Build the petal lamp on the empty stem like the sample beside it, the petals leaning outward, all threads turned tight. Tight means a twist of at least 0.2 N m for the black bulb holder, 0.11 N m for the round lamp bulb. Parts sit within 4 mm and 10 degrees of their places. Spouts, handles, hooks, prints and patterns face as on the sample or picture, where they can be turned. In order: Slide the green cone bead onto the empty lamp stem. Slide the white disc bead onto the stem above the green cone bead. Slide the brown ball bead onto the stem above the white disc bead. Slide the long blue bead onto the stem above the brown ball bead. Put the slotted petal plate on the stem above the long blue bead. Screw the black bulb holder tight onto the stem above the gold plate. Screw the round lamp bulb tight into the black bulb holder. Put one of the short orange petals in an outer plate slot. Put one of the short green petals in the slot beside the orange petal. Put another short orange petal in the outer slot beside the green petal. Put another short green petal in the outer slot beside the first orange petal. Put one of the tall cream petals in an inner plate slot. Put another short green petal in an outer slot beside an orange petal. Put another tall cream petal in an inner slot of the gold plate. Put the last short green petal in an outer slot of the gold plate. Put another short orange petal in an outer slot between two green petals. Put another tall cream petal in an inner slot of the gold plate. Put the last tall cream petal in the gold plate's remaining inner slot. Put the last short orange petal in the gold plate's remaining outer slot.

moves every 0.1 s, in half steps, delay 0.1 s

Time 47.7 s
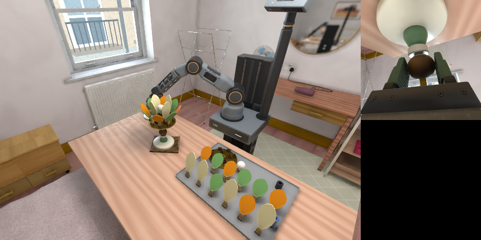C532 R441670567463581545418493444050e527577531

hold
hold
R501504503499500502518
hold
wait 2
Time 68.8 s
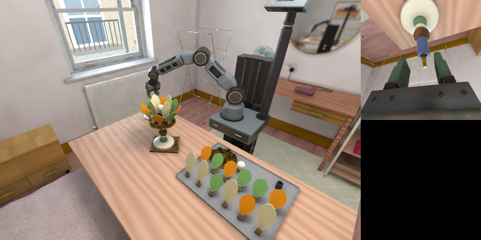C532 R450637557479594528418498443050e541559528

R574486442497490501500
R583496437497488503500
R587502439495486502500
R587506439495486502500
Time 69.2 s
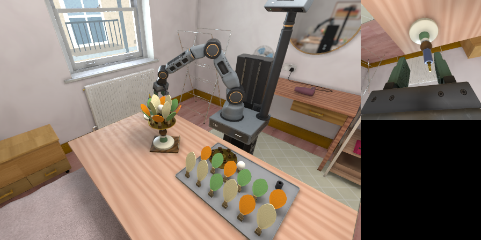C532 R467635543474594524423495436050e556548522

R587506437495486502500
R588506435497486503500
R586506434497484501500
R584506435500484500500
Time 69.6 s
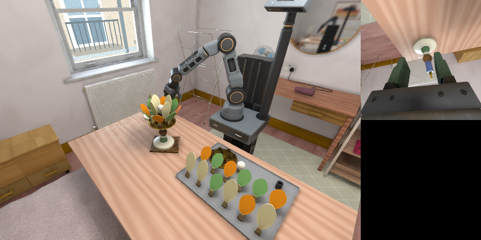C532 R485636529470593519431493428050e573541517

R583506433502484501500
R580504429503484499494
R578504429505484498500
R574506427508482497494
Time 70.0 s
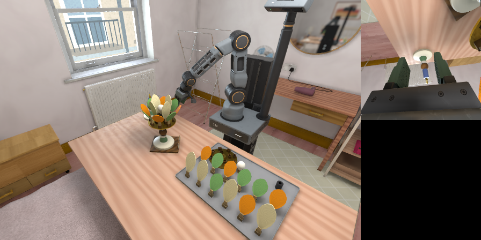C532 R502637513468593518440495420050e589539515

R570506426512482497500
R569506423515482495500
R565506419517480496500
R563506418519480495495
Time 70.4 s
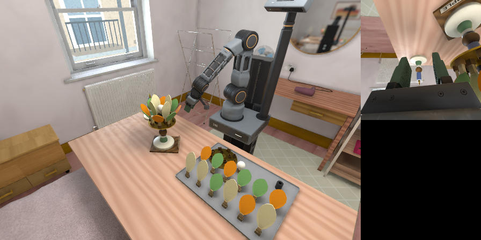C532 R517638495467591524452506413044e596539517

R561508417519480495500
R561512417517480496500
R563518418514478497500
R566524419511478500500
